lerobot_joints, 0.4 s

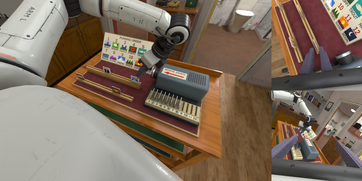R joints 25 33 35 122 -66 93 -45, 379 -229 356, 37 92 -7, 86 -32 41, 128. L joints 114 35 -117 102 -88 99 147, 463 287 121, 3 48 -88, 100 -6 0, 18. Torso joints 278. Base. Head 39 49. Camera 131 49 465, 52 41 -75, 63 -78 0
{"right_j1.pos": 24.8, "right_j2.pos": 33.2, "right_j3.pos": 34.9, "right_j4.pos": 122.4, "right_j5.pos": -65.8, "right_j6.pos": 92.5, "right_j7.pos": -44.7, "right_grip.pos": 100, "left_j1.pos": 114.3, "left_j2.pos": 35.1, "left_j3.pos": -117.0, "left_j4.pos": 102.2, "left_j5.pos": -88.3, "left_j6.pos": 98.8, "left_j7.pos": 147.3, "left_grip.pos": 14, "t1.pos": 278.3, "forward.pos": 0.0, "left.pos": 0.0, "turn_left.pos": 0.0, "pan.pos": 38.8, "tilt.pos": 48.7}

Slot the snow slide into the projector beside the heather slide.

{"right_j1.pos": 24.7, "right_j2.pos": 33.2, "right_j3.pos": 34.9, "right_j4.pos": 122.4, "right_j5.pos": -65.8, "right_j6.pos": 92.6, "right_j7.pos": -44.7, "right_grip.pos": 100, "left_j1.pos": 112.4, "left_j2.pos": 37.1, "left_j3.pos": -118.1, "left_j4.pos": 95.5, "left_j5.pos": -85.7, "left_j6.pos": 100.3, "left_j7.pos": 153.6, "left_grip.pos": 14, "t1.pos": 278.4, "forward.pos": 0.0, "left.pos": 0.0, "turn_left.pos": 0.0, "pan.pos": 38.7, "tilt.pos": 48.7}
